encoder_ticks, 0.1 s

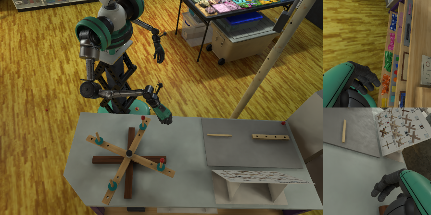R joints 27 48 -20 98 38 -73 25, 538 -339 1042, -2 0 -100, 100 -8 -2, 35, tips 15 22 124, 24 72 125, 6 72 125, -10 40 67, -21 39 59. L joints -53 25 20 132 65 -55 61, 238 217 946, 12 -90 -41, -59 -40 70, 52, tips 15 -13 124, 21 -80 125, 4 -81 125, -12 -80 121, -27 -83 110. Torso joints 413. Base. Camera 744 -984 2077, -20 56 -80, 90 43 8
2350,2590,1824,3160,2486,1219,2328,35,15,22,124,24,72,125,6,72,125,-10,40,67,-21,39,59,1446,2330,2279,3548,2790,1417,2745,52,15,-13,124,21,-80,125,4,-81,125,-12,-80,121,-27,-83,110,413,0,0,2048

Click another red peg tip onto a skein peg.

2432,2485,1746,3094,2403,1209,2354,36,15,21,124,24,72,125,6,72,125,-10,40,66,-22,39,59,1446,2330,2280,3548,2791,1417,2744,52,15,-13,124,21,-80,125,4,-82,125,-12,-80,122,-27,-82,109,413,0,0,2048
